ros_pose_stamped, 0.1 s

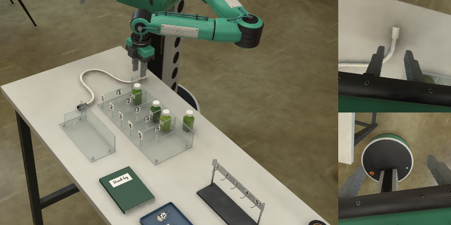R 396 -152 197, 0 0 -100, 0 -100 0, 110. L 501 229 53, 0 -1 -100, 37 93 0, 36. Base. Camera 1880 1002 1183, -70 -32 -64, -47 88 7
right_pose: {position: {x: 0.3959, y: -0.1520, z: 0.1972}, orientation: {x: 1.000, y: 0.000, z: -0.001, w: 0.000}}
right_gripper: {position: 0.1100}
left_pose: {position: {x: 0.5012, y: 0.2285, z: 0.0526}, orientation: {x: 0.191, y: 0.982, z: -0.003, w: 0.002}}
left_gripper: {position: 0.0358}
base: {forward: 0.0000, left: 0.0000, turn_left: 0.000}

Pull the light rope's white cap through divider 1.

right_pose: {position: {x: 0.3960, y: -0.1520, z: 0.1971}, orientation: {x: 1.000, y: 0.000, z: 0.000, w: 0.000}}
left_pose: {position: {x: 0.5081, y: 0.2253, z: 0.0427}, orientation: {x: 0.225, y: 0.974, z: -0.003, w: 0.001}}
left_gripper: {position: 0.0258}
base: {forward: 0.0000, left: 0.0001, turn_left: -0.001}
